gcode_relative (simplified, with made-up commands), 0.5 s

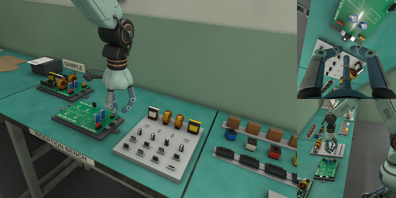R 441 -15 78, 1 1 -100, 100 3 1, 22, tips 0 -19 147, 16 9 147, -16 9 146. Base. Camera -18 -348 432, 79 38 -48, 47 -88 6

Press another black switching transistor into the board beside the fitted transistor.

G91 G1 X-44.0 Y-121.1 Z-9.0 A-0.2 B0.3 C-3.0 S21.5
